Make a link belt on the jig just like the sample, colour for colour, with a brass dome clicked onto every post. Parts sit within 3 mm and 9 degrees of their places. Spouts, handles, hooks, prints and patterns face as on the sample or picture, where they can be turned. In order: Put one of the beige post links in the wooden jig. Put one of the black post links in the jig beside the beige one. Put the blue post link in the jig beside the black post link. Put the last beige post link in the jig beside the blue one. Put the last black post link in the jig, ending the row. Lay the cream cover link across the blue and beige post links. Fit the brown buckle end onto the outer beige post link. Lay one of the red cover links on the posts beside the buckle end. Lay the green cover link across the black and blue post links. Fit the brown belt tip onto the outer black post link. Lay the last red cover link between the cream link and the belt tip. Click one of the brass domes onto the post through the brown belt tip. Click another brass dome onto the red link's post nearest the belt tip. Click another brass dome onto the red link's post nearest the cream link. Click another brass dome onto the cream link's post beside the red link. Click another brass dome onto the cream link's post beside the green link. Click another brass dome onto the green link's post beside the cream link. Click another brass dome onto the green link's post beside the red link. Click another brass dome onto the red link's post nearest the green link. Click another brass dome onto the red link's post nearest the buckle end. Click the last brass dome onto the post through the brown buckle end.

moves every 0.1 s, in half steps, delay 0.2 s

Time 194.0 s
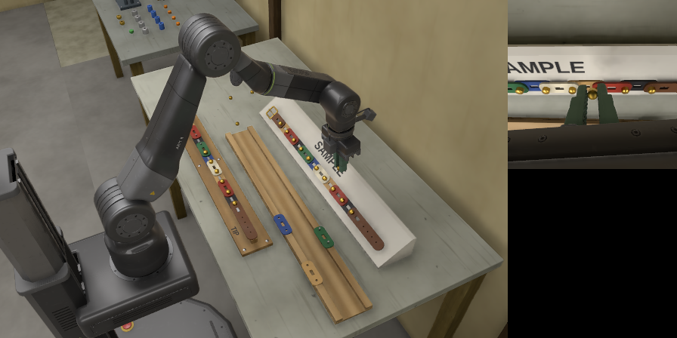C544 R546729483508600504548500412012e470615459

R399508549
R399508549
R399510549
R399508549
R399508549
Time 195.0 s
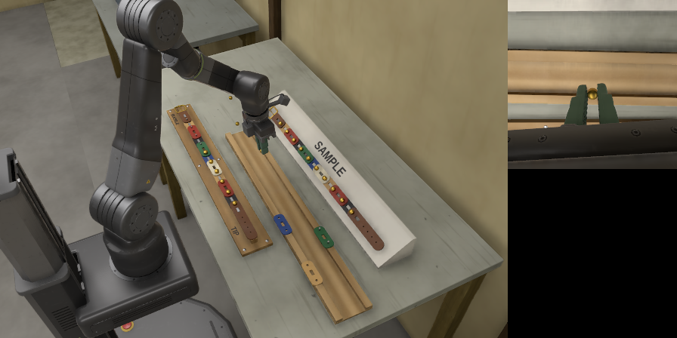C544 R492734509508600504548499412012e441606468

R400510547
R399510549
R400510547
R405508545
R416506540
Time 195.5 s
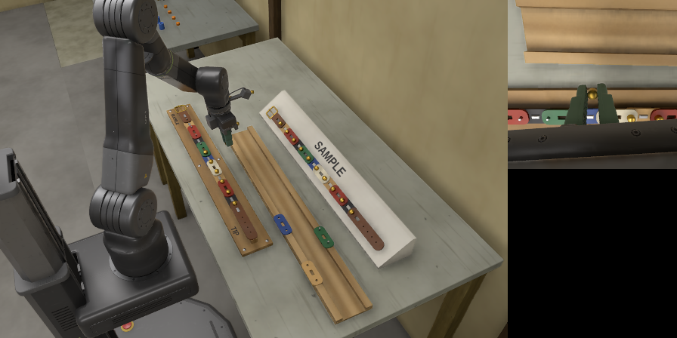C544 R465737523508600504548499412012e428606473

R437504530
R462502519
R482502507
R495500502
hold
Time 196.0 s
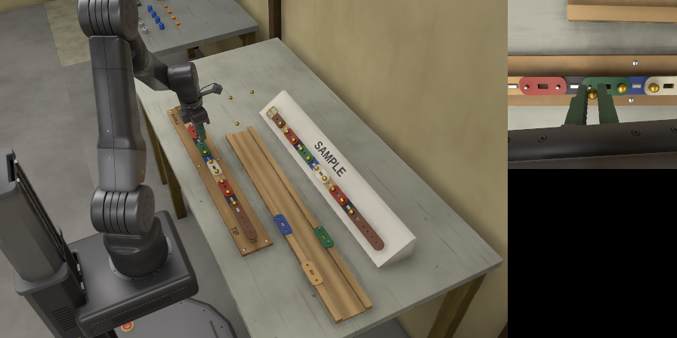C544 R446739532508600504548499412012e419607478

hold
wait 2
R502500496
R504500495
hold
hold
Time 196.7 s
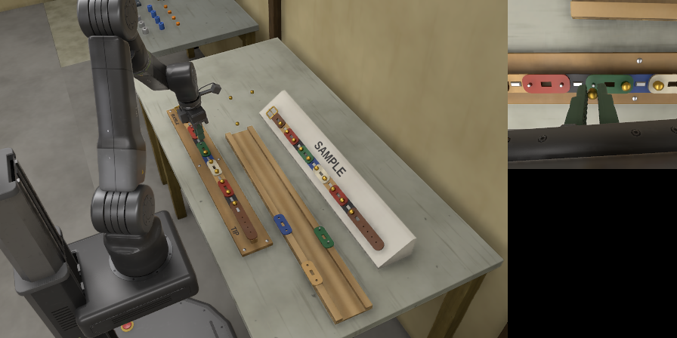C544 R445739533508600504548500412012e419607478

hold
R501508498
R501518498
R501526498
R501524498
R501520498
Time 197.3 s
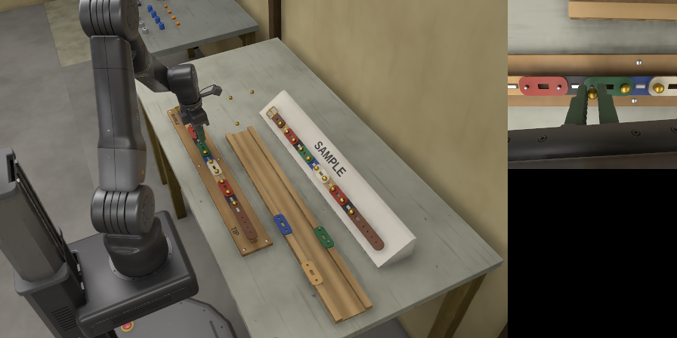C544 R446741532508600504548500412012e420608480

R499516497
R501518498
R501518498
hold
hold
